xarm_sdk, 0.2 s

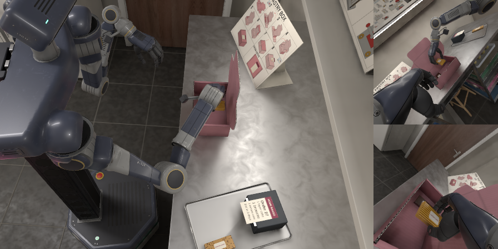R 535 116 118, 20 3 -98, 15 99 6, 40, tips 15 20 124, 21 75 125, 4 75 125, -13 70 121, -28 72 109. L 293 299 193, 21 -14 -97, -82 51 -25, 50, tips 15 -15 124, 21 -79 126, 4 -80 125, -12 -80 121, -28 -82 109. Base. Camera 315 -644 1130, 8 55 -83, 99 -12 2
right.set_servo_cartesian([534.7, 116.4, 117.6, 176.3, 11.4, 170.6])
right.set_gripper_position(358)
right.move_thumb(14.6, 20.0, 124.0)
right.move_index(20.9, 75.4, 125.2)
right.move_middle(3.9, 75.3, 125.1)
right.move_ring(-12.6, 70.1, 121.2)
right.move_little(-27.8, 72.5, 109.4)
left.set_servo_cartesian([293.1, 299.0, 193.4, -165.3, -0.1, -122.0])
left.set_gripper_position(441)
left.move_thumb(15.3, -14.7, 124.4)
left.move_index(21.0, -79.4, 125.6)
left.move_middle(3.8, -79.5, 125.2)
left.move_ring(-12.4, -79.9, 121.3)
left.move_little(-27.7, -81.9, 109.1)
base.move(0.0, 0.0, 0.0)

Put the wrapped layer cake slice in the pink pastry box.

right.set_servo_cartesian([539.1, 129.6, 73.8, 175.8, 11.9, 169.9])
right.set_gripper_position(226)
right.move_thumb(15.6, 31.8, 121.8)
right.move_index(20.6, 68.0, 124.2)
right.move_middle(4.1, 70.7, 124.2)
right.move_ring(-12.7, 70.0, 121.2)
right.move_little(-27.8, 73.1, 109.4)
left.set_servo_cartesian([293.0, 299.3, 193.3, -165.3, -0.1, -122.0])
left.set_gripper_position(437)
left.move_thumb(15.2, -14.8, 124.4)
left.move_middle(3.8, -79.0, 125.5)
left.move_little(-27.4, -81.2, 109.1)
base.move(0.0, 0.3, 0.0)
